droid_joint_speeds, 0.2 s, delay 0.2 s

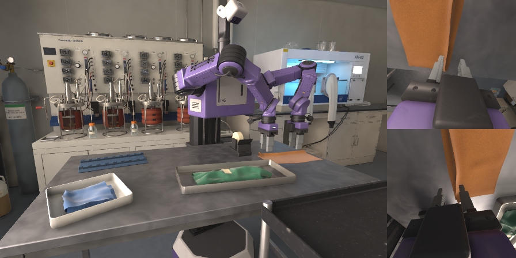R joints 108 -5 63 110 -62 -69 53, 292 85 37, 1 0 -100, 96 -29 1, 37. L joints 129 61 28 137 -77 -69 -21, 342 238 38, 1 0 -100, -95 31 0, 38. Torso joints 777. Base. Camera 952 -720 330, -84 50 -20, 51 86 0

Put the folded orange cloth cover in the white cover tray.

[0.05, 0.03, 0.04, 0.01, 0.07, -0.03, -0.02, 0.57, 0.05, 0.06, 0.05, 0.02, 0.10, -0.12, 0.00, 0.60, -0.001, 0.000, 0.000, 0.00]
